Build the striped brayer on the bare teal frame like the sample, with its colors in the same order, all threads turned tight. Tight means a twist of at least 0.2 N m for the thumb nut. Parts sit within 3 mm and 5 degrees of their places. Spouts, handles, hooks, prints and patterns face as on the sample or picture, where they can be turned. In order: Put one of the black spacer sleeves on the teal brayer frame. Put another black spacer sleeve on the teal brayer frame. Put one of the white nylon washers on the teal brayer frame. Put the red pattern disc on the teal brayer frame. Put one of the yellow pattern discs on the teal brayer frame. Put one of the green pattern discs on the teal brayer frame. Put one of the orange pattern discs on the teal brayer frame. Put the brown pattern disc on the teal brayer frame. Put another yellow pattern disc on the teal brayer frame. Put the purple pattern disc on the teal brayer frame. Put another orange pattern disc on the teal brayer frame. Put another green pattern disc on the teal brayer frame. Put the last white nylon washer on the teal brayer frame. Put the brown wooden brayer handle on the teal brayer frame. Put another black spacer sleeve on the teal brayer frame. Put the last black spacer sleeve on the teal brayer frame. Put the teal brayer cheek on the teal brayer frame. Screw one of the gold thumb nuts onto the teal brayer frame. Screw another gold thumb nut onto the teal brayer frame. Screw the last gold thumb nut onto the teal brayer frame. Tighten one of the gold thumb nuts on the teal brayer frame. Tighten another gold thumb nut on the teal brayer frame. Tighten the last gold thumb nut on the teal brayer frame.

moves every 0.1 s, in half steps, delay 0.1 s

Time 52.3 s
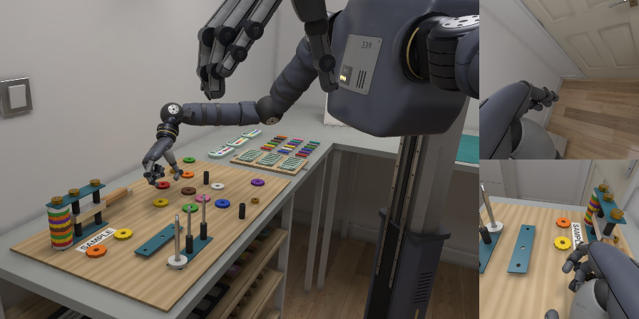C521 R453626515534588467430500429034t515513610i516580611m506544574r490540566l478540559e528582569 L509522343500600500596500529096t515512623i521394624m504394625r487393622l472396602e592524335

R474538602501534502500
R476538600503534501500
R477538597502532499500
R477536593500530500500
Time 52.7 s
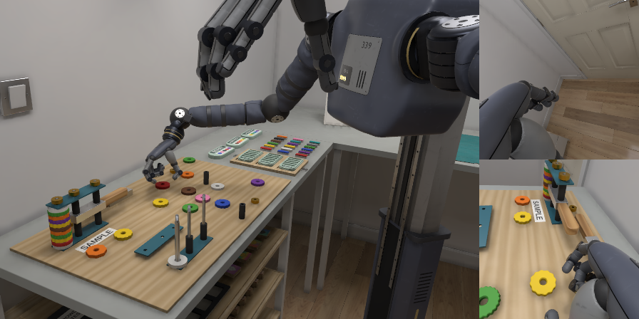C521 R449633534526588460416500446034t515513610i516580611m506544574r490540566l478539559e533581574 L509522343500600500596500529096t515512623i521394624m504394625r487393622l472396602e592524335

R480532581500526500500
R483526565502522499500
R487518547502516499500
R492512530501510502500
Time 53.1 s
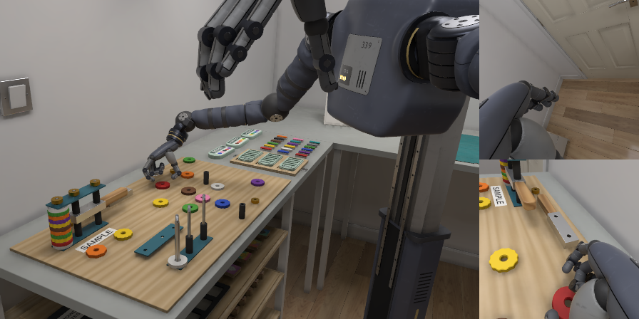C521 R444640553517588456407501464034t515513610i516580611m506544574r490540566l478539559e533581574 L509522343500600500596500529096t515512623i521394624m504394625r487393622l472396602e592524335

R497504516
hold
R500500500502500499500
hold
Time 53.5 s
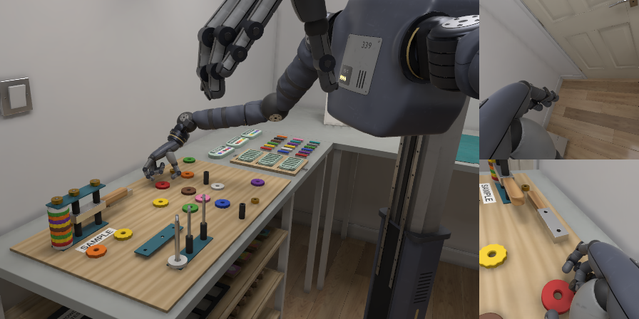C521 R443641556515588455405500467034t515513610i516580611m506544574r490540566l478540559e533580574 L509522343500600500596500529096t515512623i521394624m504394625r487393622l472396602e592524335

hold
R500512500t500499502i499502502
R499524498
R499528498i500501502
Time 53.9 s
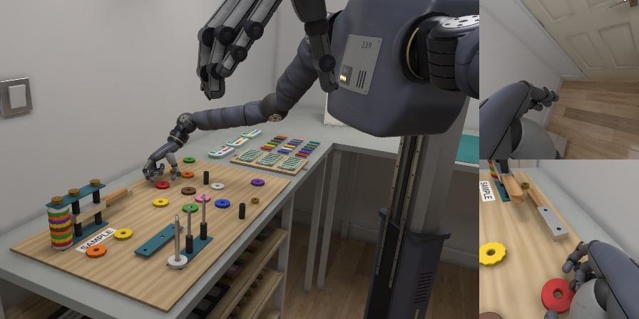C521 R443643556515588456405500467036t515512611i515582612m506544574r490540566l478539559e532581574 L509522343500600500596500529096t515512623i521394624m504394625r487393622l472396602e592524335

R500524500
R502516499
hold
hold
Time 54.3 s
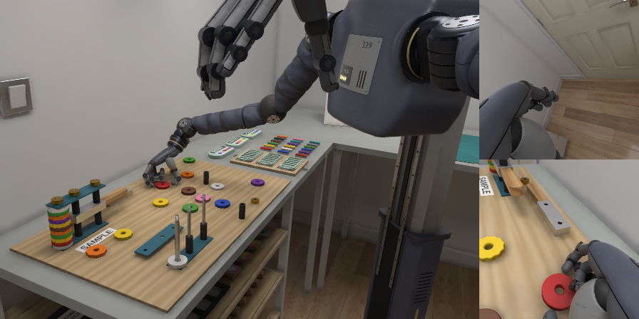C521 R443647556515588456405500467036t516512612i515582613m506544574r490540566l478539559e531581572 L509522343500600500596500529096t515512623i521394624m504394625r487393622l472396602e592524335

Rt499499501
Rt500504495i500496494
R502506499t500505495i500495494
hold
Rt501505498i501496499
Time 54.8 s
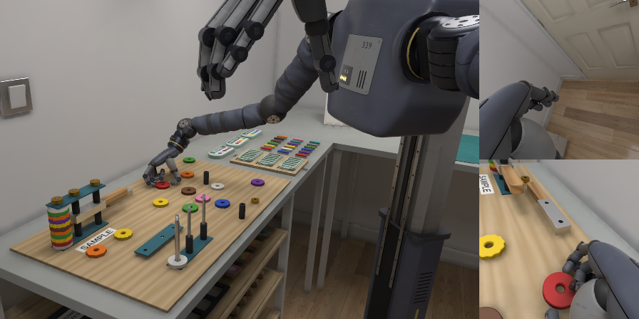C521 R443647556516588456406500467031t516515608i516578608m506544574r490540566l478539559e531582572 L509522343500600500596500529096t515512623i521394624m504394625r487393622l472396602e592524335

Rt501505499i501495500
Rt500502500i500499500
Rt500503500i500497499m500500499r500500499l501500499
Rt500506499i500494498m500500497r500500497l501500497
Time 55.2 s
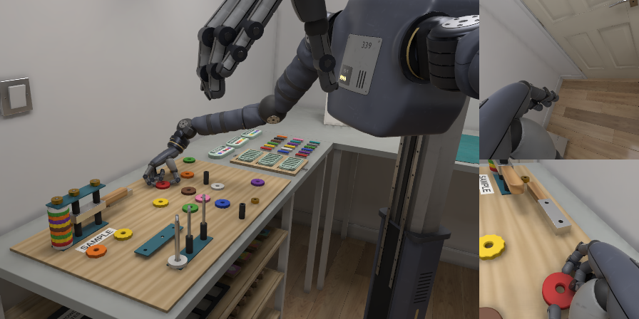C521 R443647556515588456405500467027t516518607i516576608m506544574r490540566l478539559e531582572 L509522343500600500596500529096t515512623i521394624m504394625r487393622l472396602e592524335

Rt501508498i501492497
Rm500500497r500500497l501500497
R500498500t501508498i501492498m500500497r500500497l500500498
R501484497m500500497r500500497l500500498
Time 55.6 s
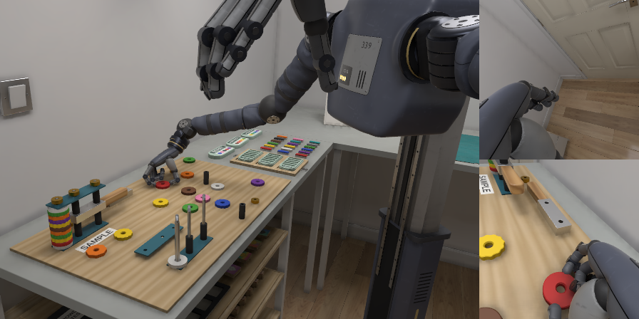C521 R443647556515588456405500467026t516519606i516575607m506544571r490540563l479540556e531582572 L509522343500600500596500529096t515512623i521394624m504394625r487393622l472396602e592524335

R503470490500496500500m500500497r500500497l500500498
R508464468500490500500m500500497r500500497l500501498
R514466444500482500500
R520464419500474500500m500500497r500501498l500501498
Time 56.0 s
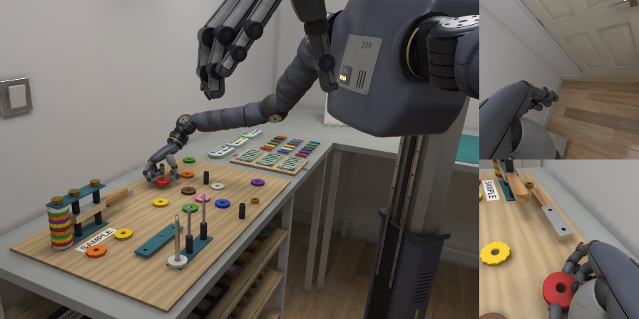C521 R443643554516588456406500466026t516519607i516575607m506544567r491540560l479540554e533581573 L509522343500600500596500529096t515512623i521394624m504394625r487393622l472396602e592524335

R525464402500468500500e497500499
R527464395499466498500e489500493
R527464395497464499500m500501498r499501499l500501499e483502487
R526464393498464501500
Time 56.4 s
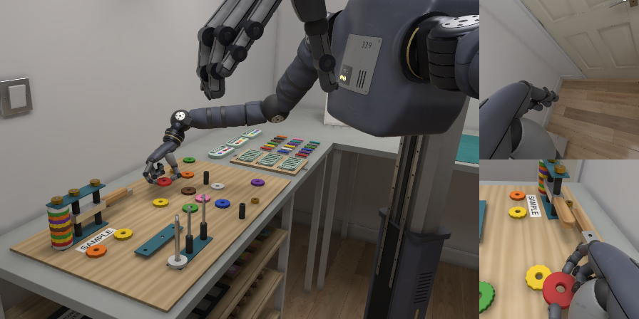C521 R449635534526589462416501445026t516519607i516575607m506544564r491541557l478541552e533581573 L509522343500600500596500529096t515512623i521394624m504394625r487393622l472396602e592524335

R526464393500466500500
R526464393500466500500r500502499
R526464393497466499500
R526464393497466499500
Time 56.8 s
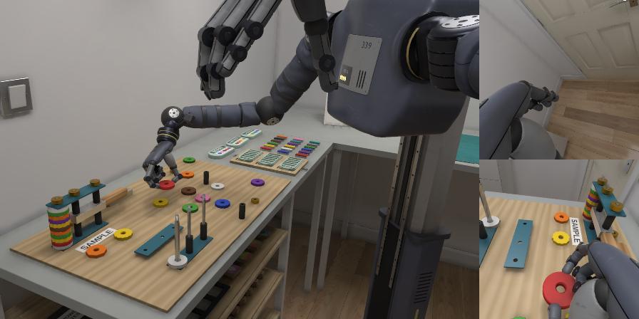C521 R454627511535589469433500425026t516519607i516575607m506545562r490542556l478542551e527582568 L509522343500600500596500529096t515512623i521394624m504394625r487393622l472396602e592524335

R528464393500466500500
R528464393500464500500
R526464393500464500500
R526464393500466500500
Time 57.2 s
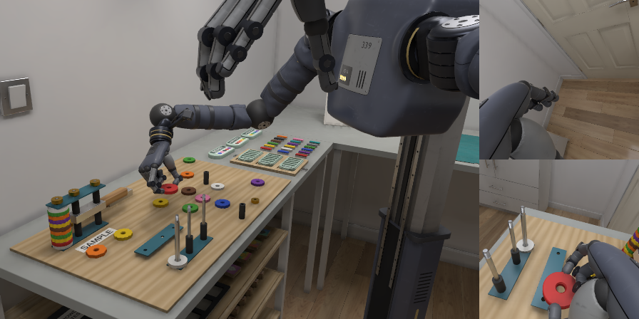C521 R460620489542588479455500411026t516519607i516575607m506545562r490543556l478542551e518583558 L509522343500600500596500529096t515512623i521394624m504394625r487393622l472396602e592524335

R528464393500466500500
R528464393498466501500
R527464397498468501500
R525472409500472500500
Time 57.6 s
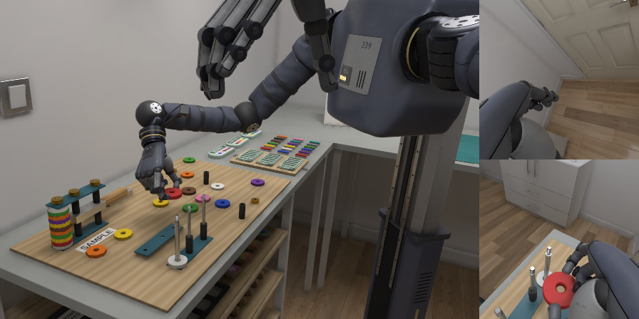C521 R466612466546588490479500402026t516519607i516575607m506545562r490543556l478542551e508582542 L509522343500600500596500529096t515512623i521394624m504394625r487393622l472396602e592524335

R520484425500476500500
R512502451500484500500
R507518472500492500500
R504526488498496501500
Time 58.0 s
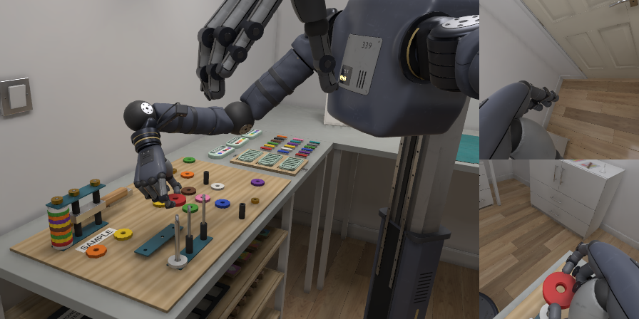C521 R470609451547588498496500400026t516519607i516575607m506545562r490543556l478542551e502579528 L509522343500600500596500529096t515512623i521394624m504394625r487393622l472396602e592524335

R501526497
R501516502
R500506500
R500500500
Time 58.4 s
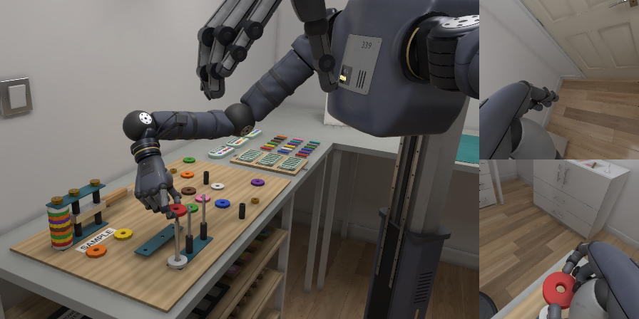C521 R471614449547588499499500400026t516519607i516575607m506545562r490543556l478542551e503580526 L509522343500600500596500529096t515512623i521394624m504394625r487393622l472396602e592524335

hold
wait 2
R501500504
R504500505
hold
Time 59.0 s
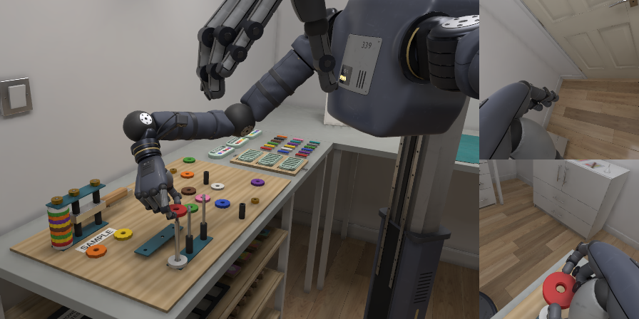C521 R471614449547589499498500400026t516519607i516575607m506545562r490543556l478542551e503580526 L509522343500600500596500529096t515512623i521394624m504394625r487393622l472396602e592524335

R501502502
R501506502
R500510500
R500512500
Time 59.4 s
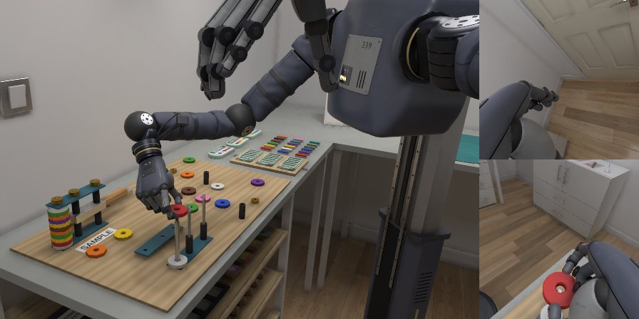C521 R471614449547589499498500400026t516519607i516575607m506545562r490543556l478542551e504580527 L509522343500600500596500529096t515512623i521394624m504394625r487393622l472396602e592524335

R500512500
R500518500
R502526499
R502538499
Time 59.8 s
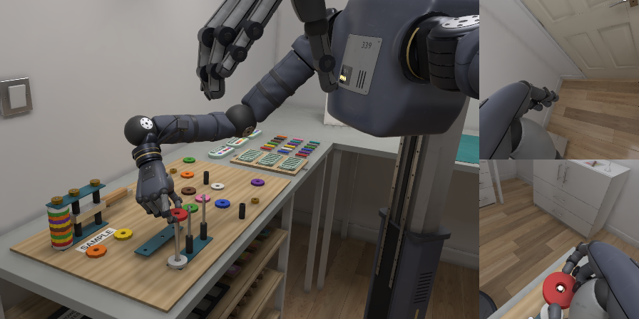C521 R471617449547588499498500400026t516519607i516575607m506545562r490543556l478542551e504581526 L509522343500600500596500529096t515512623i521394624m504394625r487393622l472396602e592524335

R501546502
R498554501
R500558500
R500560500500500500500
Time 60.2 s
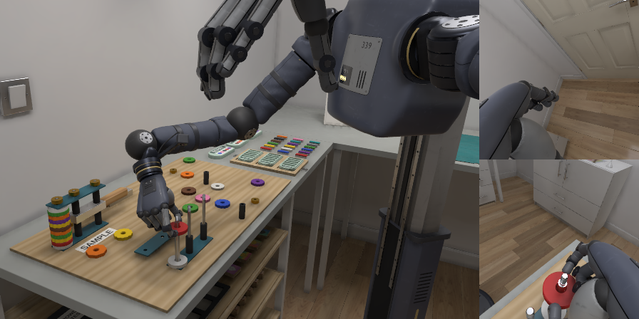C521 R471627449547588499498500400026t516519606i516575607m506545562r490543556l478542551e506582525 L509522343500600500596500529096t515512623i521394624m504394625r487393622l472396602e592524335

R501558502
R500552500
R500544500
R498534501
